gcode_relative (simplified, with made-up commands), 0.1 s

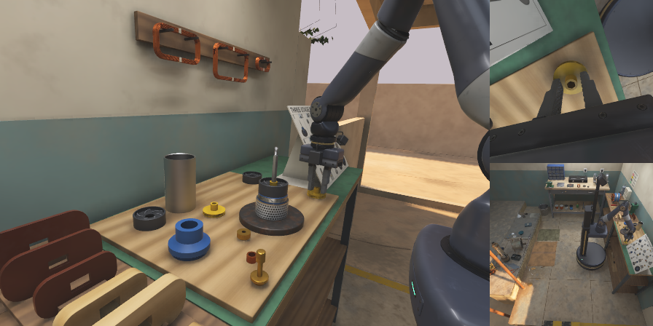R 409 -211 39, 0 0 -100, -99 17 0, 29. Base. Camera 237 497 281, 50 -83 -25, -85 -52 4

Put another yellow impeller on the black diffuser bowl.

G91 G1 X-0.1 Y-0.2 Z-1.0
